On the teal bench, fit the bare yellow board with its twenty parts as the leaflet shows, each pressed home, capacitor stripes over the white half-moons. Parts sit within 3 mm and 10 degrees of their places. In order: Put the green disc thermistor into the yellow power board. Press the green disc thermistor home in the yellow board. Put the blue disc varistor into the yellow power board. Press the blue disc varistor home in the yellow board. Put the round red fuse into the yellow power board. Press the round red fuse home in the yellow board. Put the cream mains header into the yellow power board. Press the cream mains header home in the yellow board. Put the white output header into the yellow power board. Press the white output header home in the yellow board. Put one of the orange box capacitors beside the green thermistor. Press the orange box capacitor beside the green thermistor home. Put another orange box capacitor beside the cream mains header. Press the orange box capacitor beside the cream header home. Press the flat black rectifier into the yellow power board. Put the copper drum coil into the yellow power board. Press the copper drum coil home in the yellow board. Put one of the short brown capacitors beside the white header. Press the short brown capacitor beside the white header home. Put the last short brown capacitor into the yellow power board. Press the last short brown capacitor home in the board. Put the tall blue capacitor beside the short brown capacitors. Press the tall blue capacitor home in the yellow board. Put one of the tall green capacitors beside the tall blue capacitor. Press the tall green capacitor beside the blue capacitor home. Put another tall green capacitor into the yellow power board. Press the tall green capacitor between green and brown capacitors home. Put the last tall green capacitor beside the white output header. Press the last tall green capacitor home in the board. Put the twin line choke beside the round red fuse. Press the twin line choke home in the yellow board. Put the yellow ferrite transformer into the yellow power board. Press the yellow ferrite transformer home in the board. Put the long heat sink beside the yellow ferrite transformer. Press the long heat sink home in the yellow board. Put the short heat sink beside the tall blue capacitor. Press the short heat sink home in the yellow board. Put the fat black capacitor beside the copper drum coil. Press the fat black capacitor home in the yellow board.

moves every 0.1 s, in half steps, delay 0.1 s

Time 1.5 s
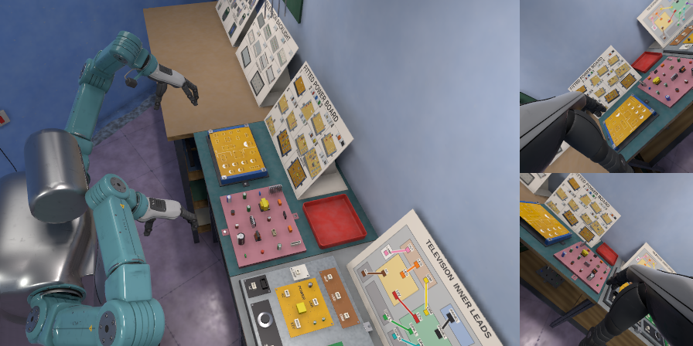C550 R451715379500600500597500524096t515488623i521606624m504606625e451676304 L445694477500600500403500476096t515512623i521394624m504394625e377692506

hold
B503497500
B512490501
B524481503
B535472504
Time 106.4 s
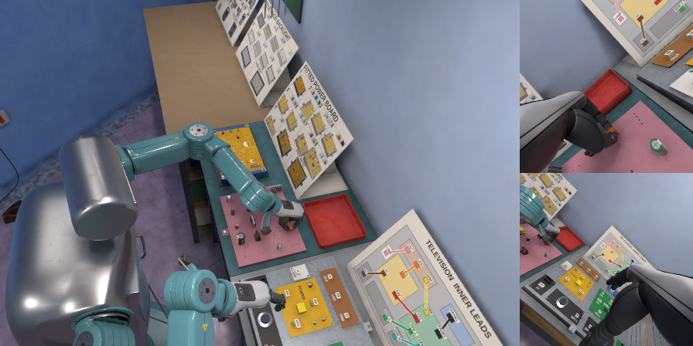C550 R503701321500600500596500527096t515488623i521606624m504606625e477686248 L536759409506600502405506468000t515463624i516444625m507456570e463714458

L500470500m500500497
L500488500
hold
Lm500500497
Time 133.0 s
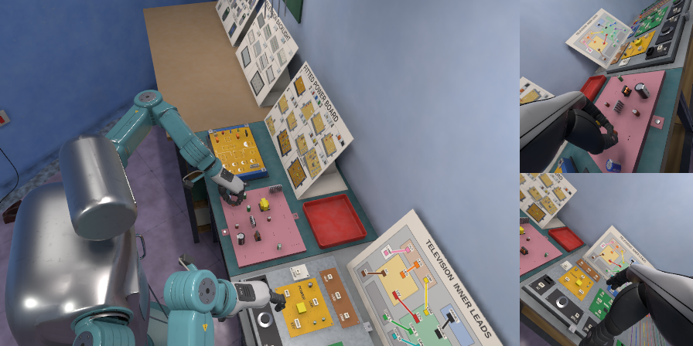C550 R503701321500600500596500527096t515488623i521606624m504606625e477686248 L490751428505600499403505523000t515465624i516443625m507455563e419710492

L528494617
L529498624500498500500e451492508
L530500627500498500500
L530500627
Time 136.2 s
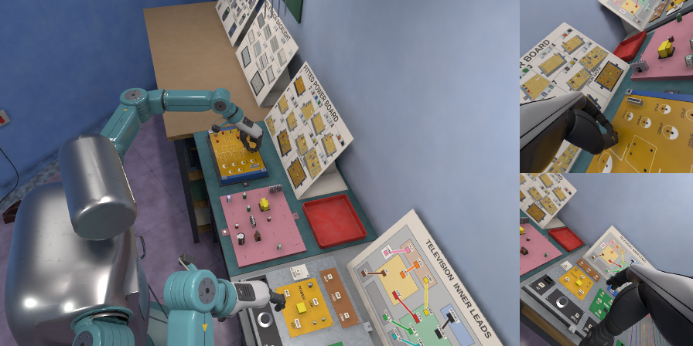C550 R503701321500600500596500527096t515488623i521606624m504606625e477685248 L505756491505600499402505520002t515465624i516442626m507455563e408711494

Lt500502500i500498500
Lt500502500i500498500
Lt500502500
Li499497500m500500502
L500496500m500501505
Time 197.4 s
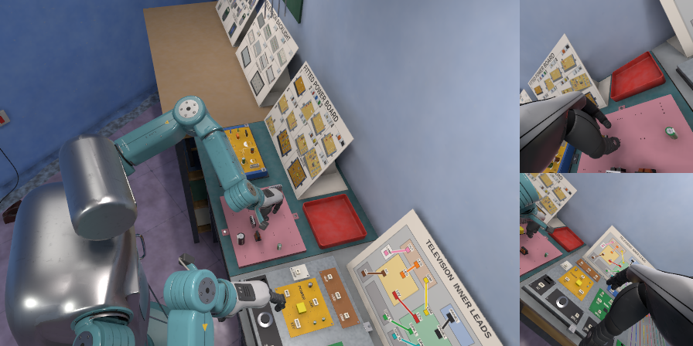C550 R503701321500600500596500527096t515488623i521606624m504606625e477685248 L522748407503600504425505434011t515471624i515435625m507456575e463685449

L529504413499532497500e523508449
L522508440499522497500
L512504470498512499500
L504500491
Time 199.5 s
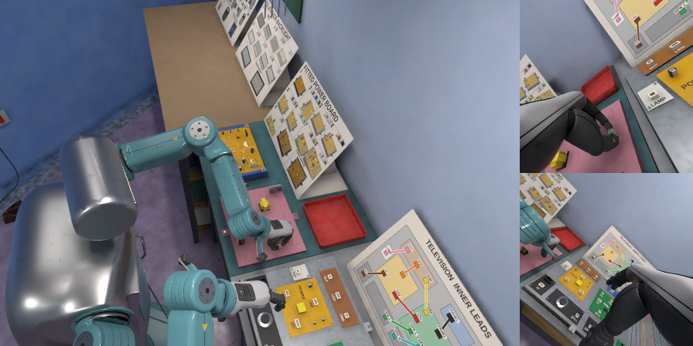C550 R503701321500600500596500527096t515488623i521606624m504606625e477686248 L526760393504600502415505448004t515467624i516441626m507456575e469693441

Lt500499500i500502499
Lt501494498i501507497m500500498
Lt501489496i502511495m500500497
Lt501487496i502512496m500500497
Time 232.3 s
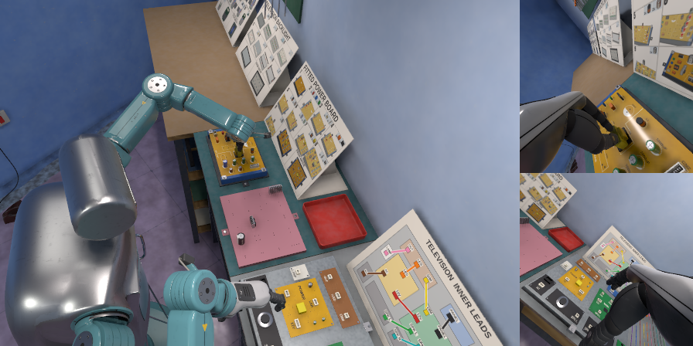C550 R503701321500600500596500527096t515488623i521606624m504606625e477685248 L492749488499600504528505404000t515465624i516444625m506457574e432690484

L500516500m500500501
L499522502i500498500
L499526502
L499530502i499498501
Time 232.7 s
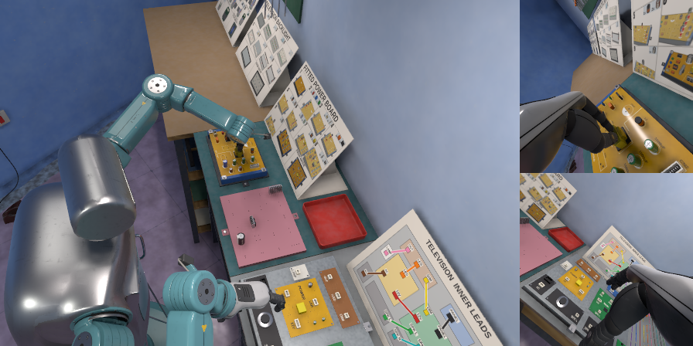C550 R503701320500600500596500527096t515488623i521606624m504606625e477685248 L492750487500600505528505404000t515462623i516444625m506456575e432690484

L498530504498500504500t501501501i500502500m500500499
Lt501497499i501506498m500500497
Lt501493498i501509497
Lt501495499i501507498m500500497
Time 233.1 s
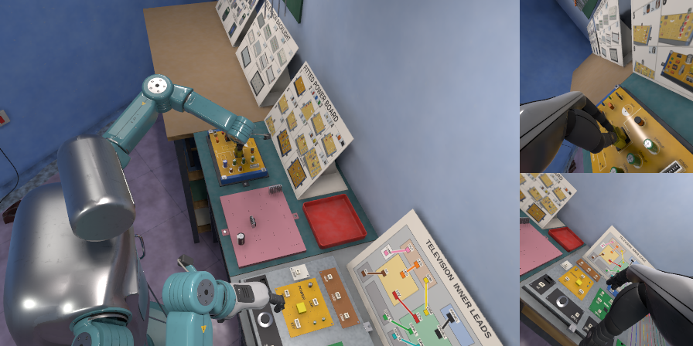C550 R503701320500600500596500527096t515488623i521606624m504606625e477686248 L492750487500600505528504404000t514462623i516444625m506456573e432690484

Lm500500497
L497520507m500500497
L497506507i500501499m500500497
L498494504t501499500i500500499
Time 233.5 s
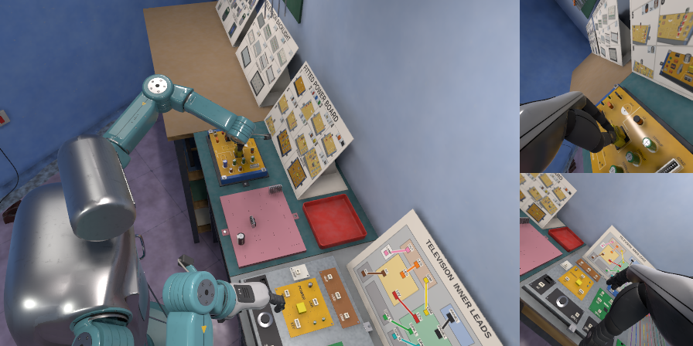C550 R503701320500600500596500527096t515488623i521606624m504606625e477686248 L492750487500600504527504404000t514460623i517448624m506456569e432690484

L504482495t501503500i499495500m500500502
L519474475t501509501i499490501m500500502
L539480451t500510502i498489502m500500502e546482467
L557490430502498501500t500507501m500500502e569478446
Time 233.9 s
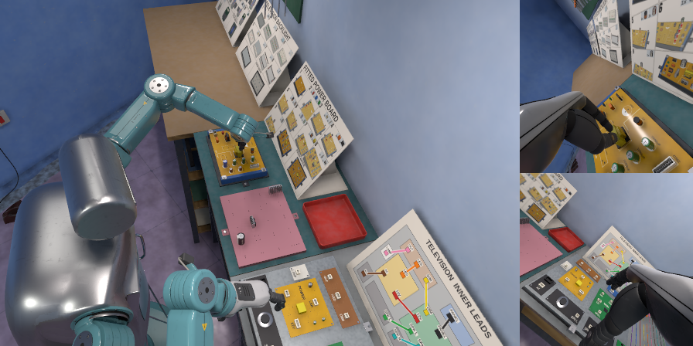C550 R503701321500600500596500527096t515488623i521606624m504606625e477685248 L495747484499600504528504404001t515465624i516442624m507456570e434689483

L569496416502496501500m500500502e581476427
L574500407i500499500m500500502e586488416
L577500406501498498500t500501500m500500502e584502411
L574502409501496498500e574510409
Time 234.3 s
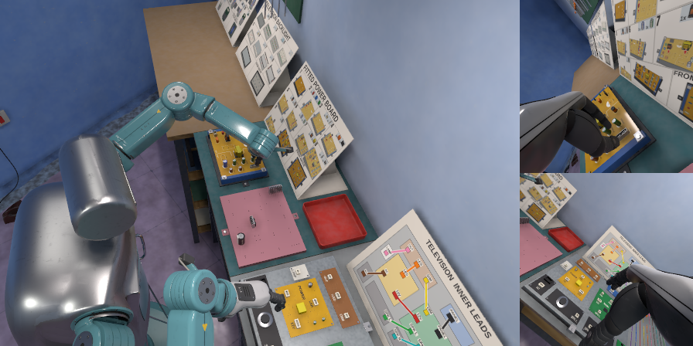C550 R503701321500600500596500527096t515488623i521606624m504606625e477685248 L509746466498600505530505405009t515470624i515436626m507456572e450685469

L566500417m500500502e564516412
L555502429500498500500
L541502448
L526504467
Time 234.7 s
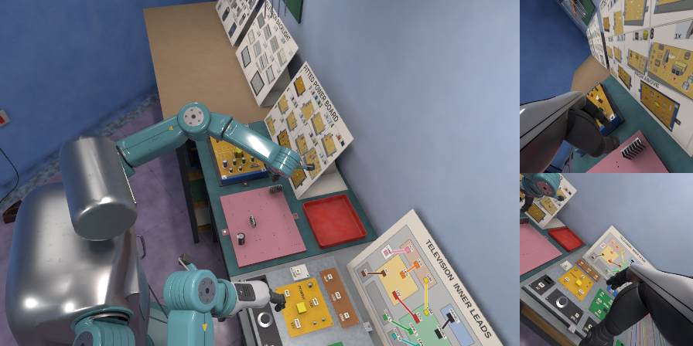C550 R503701321500600500596500527096t515488623i521606624m504606625e477685248 L523746450498600505532506405009t515470624i515436625m507456574e464688450

L512502487
hold
hold
L500500500
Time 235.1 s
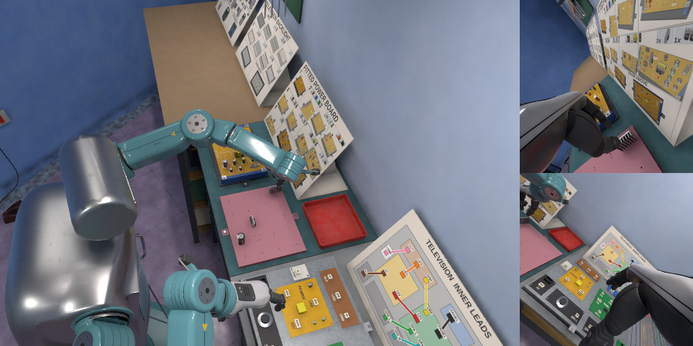C550 R503701321500600500596500527096t515488623i521606624m504606625e477686248 L525746447498600505532506405009t515470624i515436625m507456574e466690445

L500504500
L500520500
L500536500
L500542500
L500536500
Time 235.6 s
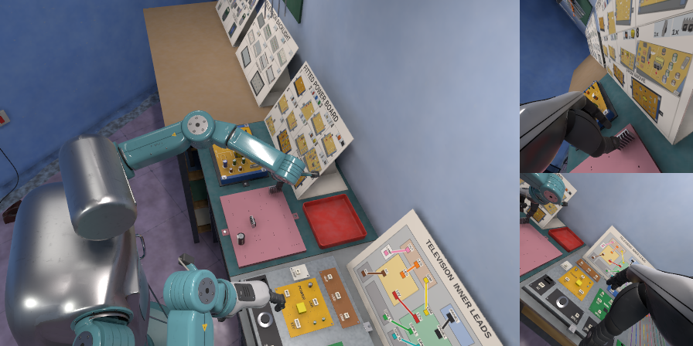C550 R503701321500600500596500527096t515488623i521606624m504606625e477686248 L525750447498600505532506405009t515470624i515436625m507456574e467692446

L499528502
L500520500
L500512500
hold
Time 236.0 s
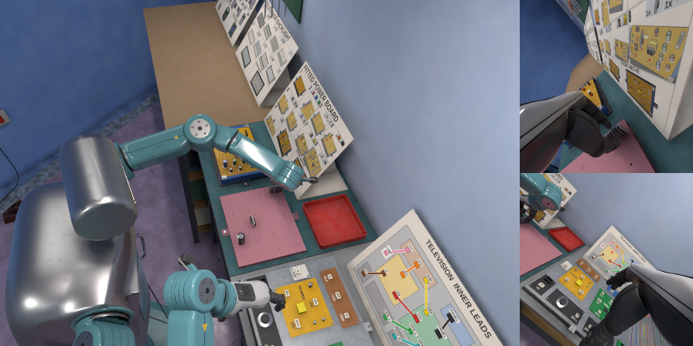C550 R503701321500600500596500527096t515488623i521606624m504606625e477686248 L525756447498600505532506405009t515470624i515436625m507456574e467696446

hold
Lt500497500i500503500
Lt500495500i500505500
Li501505500
Lt500496500i501506500
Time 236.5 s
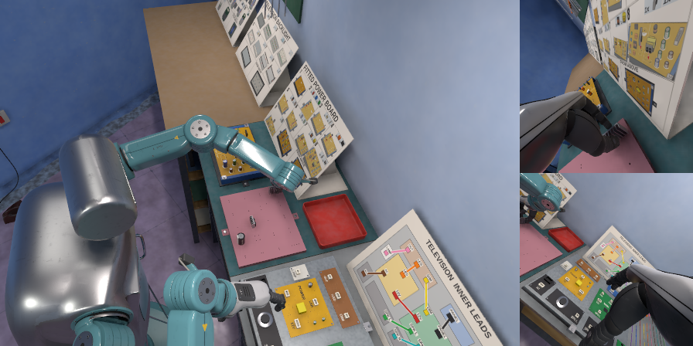C550 R503701321500600500596500527096t515488623i521606624m504606625e477686248 L525757447498600505532506405006t515468624i515438626m507456575e467696446

Lt500496500i501505500
Lt500498500i500504500
Lt500496498i500505498m500500499
Lt501491497i502509496m500500497
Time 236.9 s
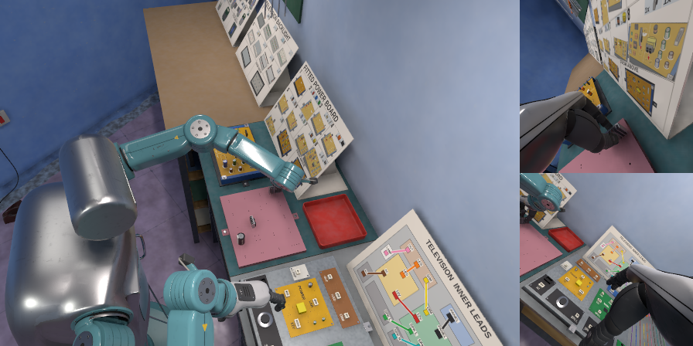C550 R503701321500600500596500527096t515488623i521606624m504606625e477686248 L525757447498600505532506405001t515465625i516442626m507456575e467696446

L500500500t501487496i502512495
L500492500m500500497
L500482500m500500497
L500466500t501488496m500500497
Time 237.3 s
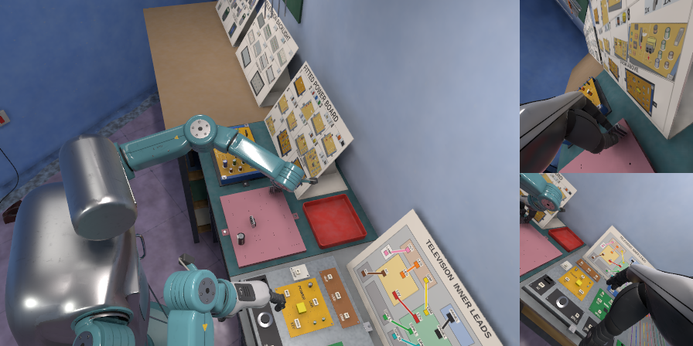C550 R503701321500600500596500527096t515488623i521606624m504606625e477686248 L525756447498600505532506405000t515464624i516444625m507456572e467696446

L500458500m500500497e498474495
L500468500
Lm500500497
hold
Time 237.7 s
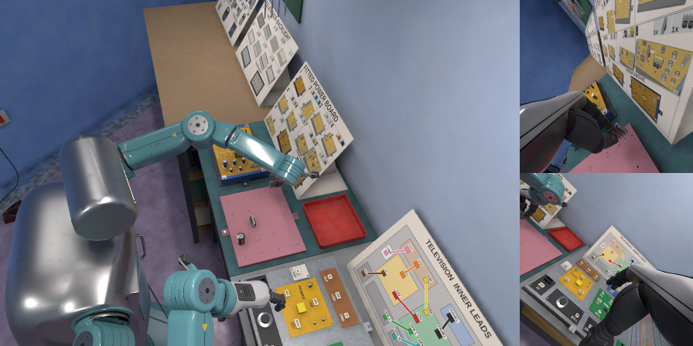C550 R503701321500600500596500527096t515488623i521606624m504606625e477686248 L525749447499600505532505405000t515464624i516443625m507456568e467691446

Lm500500497
hold
L496492505500508500500m500500497
L488476513500524500500
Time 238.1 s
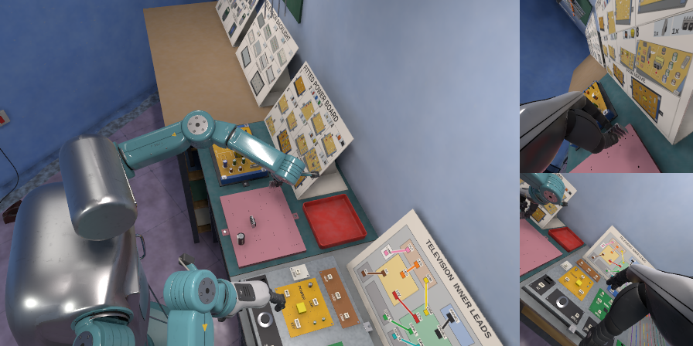C550 R503701321500600500596500527096t515488623i521606624m504606625e477686248 L525749447498600505531506405000t515464624i516443625m507456565e467691446

L479468524500542500500
L470474535500558500500
Re500500500 L466484540500568500500e429464590
L466490542500572500500e419470588
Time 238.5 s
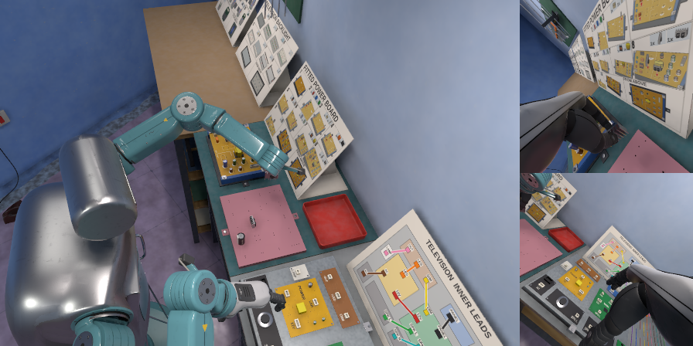C550 R503701321500600500596500527096t515488623i521606624m504606625e477686248 L520744453501600506498506400000t515464624i516443625m507456563e459685457

L464492540499572502500
L463496539499572502500
L464498540498572499500
L466498542498570499500
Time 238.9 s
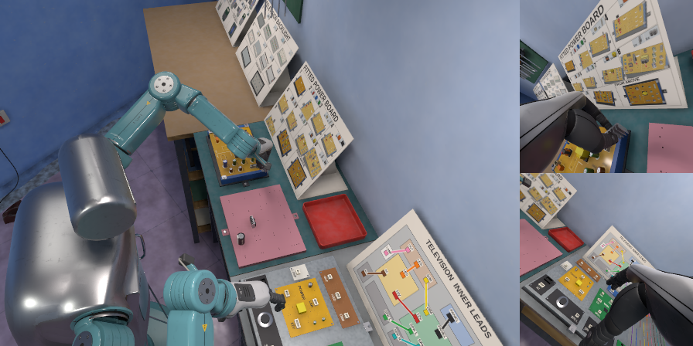C550 R503701321500600500596500527096t515488623i521606624m504606625e477685248 L513742461503600505447506415000t515464624i516443625m507456563e441681475

L466498542500570500500e395532563
L464500541500572500500e395534550
L464502540500572500500
L466500540499572502500
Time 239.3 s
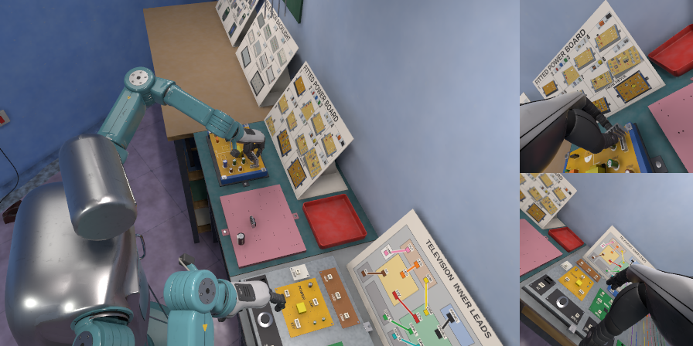C550 R503701321500600500596500527096t515488623i521606624m504606625e477686248 L505742470505600503412506453000t515464624i516443625m507456563e418688489

L466500542499572502500
L466500542500574500500
L466500542500574500500
L467500543500572500500
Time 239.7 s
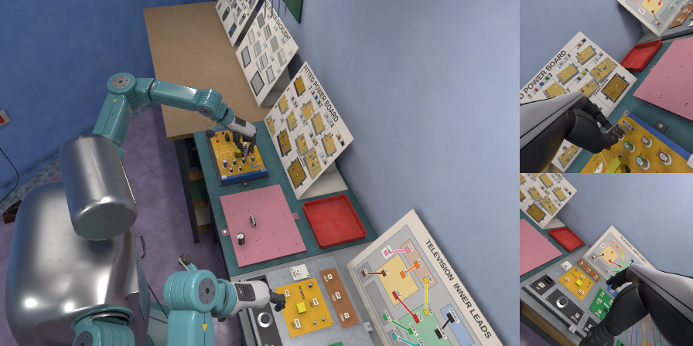C550 R503701321500600500596500527096t515488623i521606624m504606625e477686248 L498742478505600499400505503000t515464624i516443625m507456563e402697494

L467500543500572500500
L466502542500574500500
L466504540500574500500e523496501
L467506538500574500500e538490496
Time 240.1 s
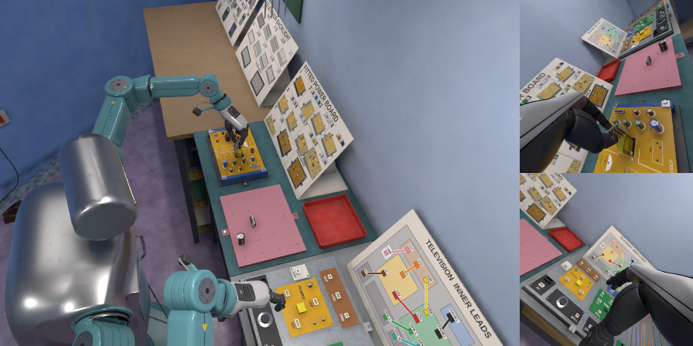C550 R503701321500600500596500527096t515488623i521606624m504606625e477686248 L491743487504600497415506553000t515464624i516443625m507456563e399700494

L467508538500574500500e550490494
L467516538500574500500
L474526533502562501500
L483534521502542501500
